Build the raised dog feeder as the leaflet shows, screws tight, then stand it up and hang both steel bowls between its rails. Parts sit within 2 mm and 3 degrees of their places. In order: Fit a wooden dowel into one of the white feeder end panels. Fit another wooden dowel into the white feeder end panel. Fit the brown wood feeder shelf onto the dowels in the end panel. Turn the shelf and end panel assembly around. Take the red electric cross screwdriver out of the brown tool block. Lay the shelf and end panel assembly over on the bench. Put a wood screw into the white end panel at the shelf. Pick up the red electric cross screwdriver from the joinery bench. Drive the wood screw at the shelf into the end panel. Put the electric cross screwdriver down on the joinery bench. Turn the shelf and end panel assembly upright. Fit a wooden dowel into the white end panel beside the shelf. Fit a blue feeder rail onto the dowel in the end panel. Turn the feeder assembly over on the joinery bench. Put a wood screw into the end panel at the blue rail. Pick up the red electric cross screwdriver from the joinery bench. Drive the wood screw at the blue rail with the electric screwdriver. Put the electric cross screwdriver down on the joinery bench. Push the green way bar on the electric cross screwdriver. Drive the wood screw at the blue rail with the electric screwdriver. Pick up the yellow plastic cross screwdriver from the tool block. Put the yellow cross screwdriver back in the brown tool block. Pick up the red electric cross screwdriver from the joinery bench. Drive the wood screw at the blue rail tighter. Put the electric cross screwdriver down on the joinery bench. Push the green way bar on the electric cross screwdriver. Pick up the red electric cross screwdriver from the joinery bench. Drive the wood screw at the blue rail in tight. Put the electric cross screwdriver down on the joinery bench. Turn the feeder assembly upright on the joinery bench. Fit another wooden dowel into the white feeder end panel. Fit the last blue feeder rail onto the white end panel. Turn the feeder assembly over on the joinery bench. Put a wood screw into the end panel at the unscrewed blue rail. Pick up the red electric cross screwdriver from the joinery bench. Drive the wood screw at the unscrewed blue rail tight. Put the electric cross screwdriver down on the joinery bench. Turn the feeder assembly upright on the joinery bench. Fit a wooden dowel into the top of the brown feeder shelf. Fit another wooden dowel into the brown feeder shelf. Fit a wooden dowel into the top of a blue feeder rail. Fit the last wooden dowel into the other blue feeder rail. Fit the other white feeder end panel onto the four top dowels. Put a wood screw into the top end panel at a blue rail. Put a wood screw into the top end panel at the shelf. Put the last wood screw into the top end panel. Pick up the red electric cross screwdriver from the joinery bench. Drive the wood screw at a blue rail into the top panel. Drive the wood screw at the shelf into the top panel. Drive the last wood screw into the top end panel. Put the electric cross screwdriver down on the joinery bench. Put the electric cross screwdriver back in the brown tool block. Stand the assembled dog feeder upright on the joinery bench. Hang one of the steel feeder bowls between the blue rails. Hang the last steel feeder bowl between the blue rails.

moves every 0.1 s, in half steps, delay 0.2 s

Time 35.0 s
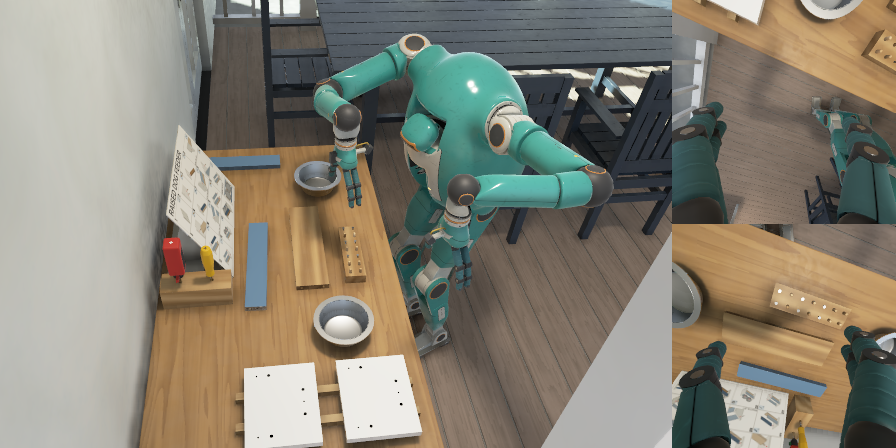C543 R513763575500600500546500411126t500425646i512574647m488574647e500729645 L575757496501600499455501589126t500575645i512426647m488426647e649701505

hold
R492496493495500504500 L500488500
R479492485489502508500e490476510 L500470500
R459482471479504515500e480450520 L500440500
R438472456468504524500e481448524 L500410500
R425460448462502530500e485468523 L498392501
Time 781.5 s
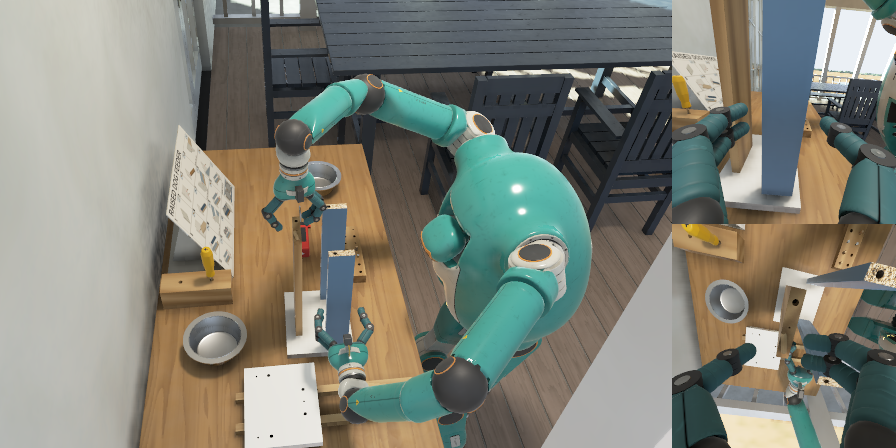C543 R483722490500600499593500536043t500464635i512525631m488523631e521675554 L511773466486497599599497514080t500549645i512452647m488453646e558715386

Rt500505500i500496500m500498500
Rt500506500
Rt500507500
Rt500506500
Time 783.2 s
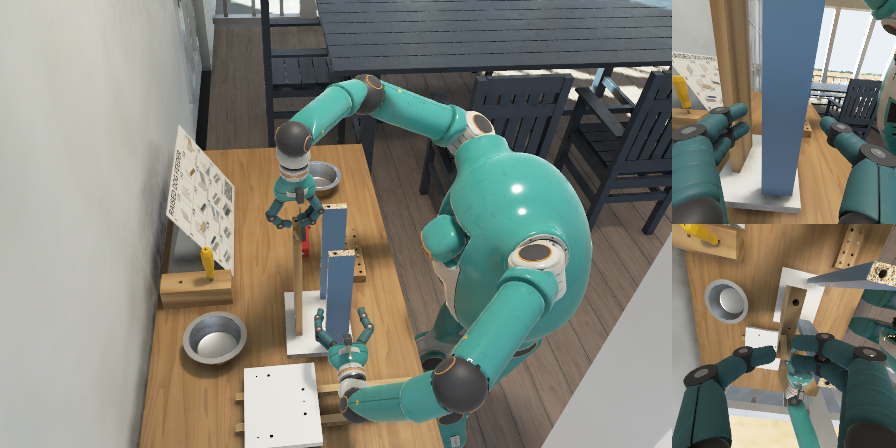C543 R483723490500600499593500536015t500483629i512515630m488515630e521675554 L511773466486497599599497514080t500549645i512452647m488453646e558715386

R501522502
R500514500500502500500
R500508500
R500506500500500500500
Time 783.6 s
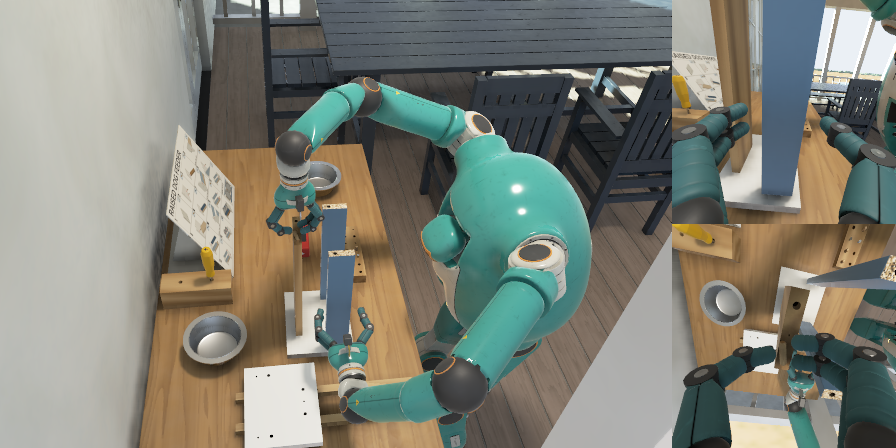C543 R483728490501600500594499535015t500483629i512515630m488515630e520677555 L511773466486497599599497514080t500549645i512452647m488453646e558715386

R500502500
hold
hold
hold
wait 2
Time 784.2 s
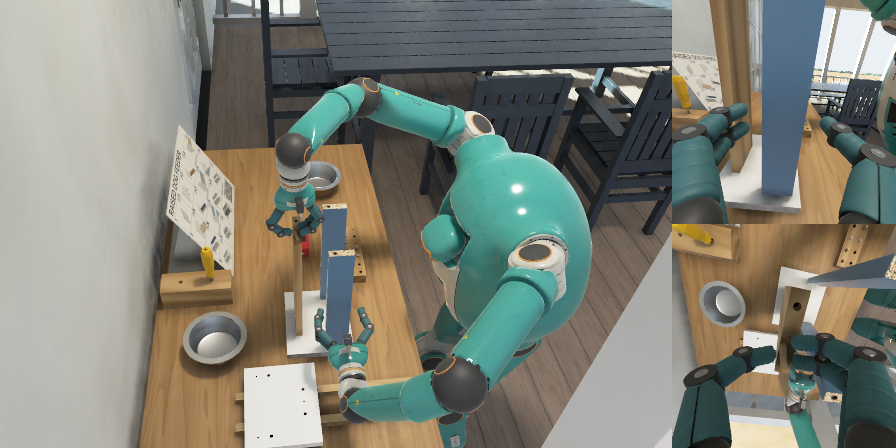C543 R483729490501600500594499535015t500483629i512515630m488515630e520677555 L511773466486497599599497514080t500549645i512452647m488453646e558715386

hold
R500498500
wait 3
R500502500500502500500
hold
R500504500498502501500
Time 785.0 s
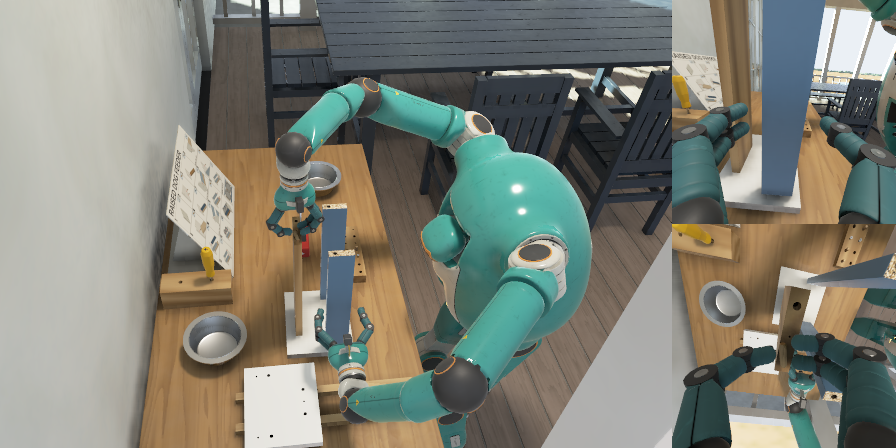C543 R483729490501600500594499534015t500483629i512515630m488515630e520677555 L511773466486497599599497514080t500549645i512452647m488453646e558715386

R500504500498504501500
hold
R498502501
hold
